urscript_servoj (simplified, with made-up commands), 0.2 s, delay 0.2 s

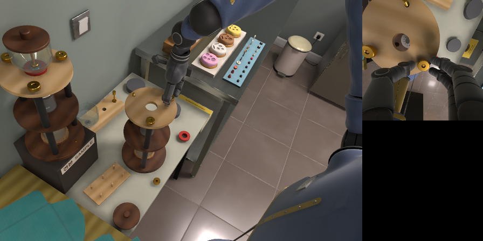R joints 143 16 -138 116 -44 34 -111, 673 -67 1094, 0 0 -100, 38 -92 0, 33, tips 0 -29 177, 15 27 178, -15 27 178. Torso joints 649. Camera 298 517 1816, 29 -56 -77, -75 -64 18
servoj([2.4929, 0.2841, -2.4003, 2.0223, -0.7645, 0.5879, -1.9291])
rq_move(199)
set_thumb([0.000, -0.029, 0.177])
set_index([0.015, 0.027, 0.178])
set_middle([-0.015, 0.027, 0.178])
set_torso([0.649])

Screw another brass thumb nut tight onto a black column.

servoj([2.5161, 0.2638, -2.4400, 2.0275, -0.7128, 0.5980, -2.6272])
set_middle([-0.015, 0.028, 0.178])
